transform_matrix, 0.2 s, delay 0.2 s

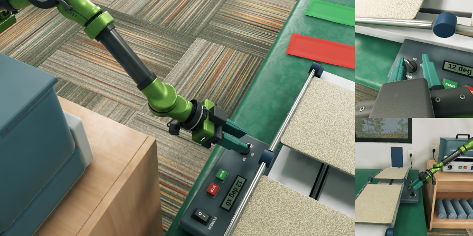R 679 208 102, 76 33 -57, 40 -92 0, 32. Camera 774 -291 779, -29 56 -77, 88 47 0
matrix: 0.519 0.395 0.758 0.679 0.225 -0.919 0.325 0.208 0.825 0.002 -0.566 0.102; gripper: 0.032

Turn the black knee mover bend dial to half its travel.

matrix: 0.468 0.614 0.636 0.680 0.365 -0.790 0.493 0.218 0.805 0.002 -0.593 0.098
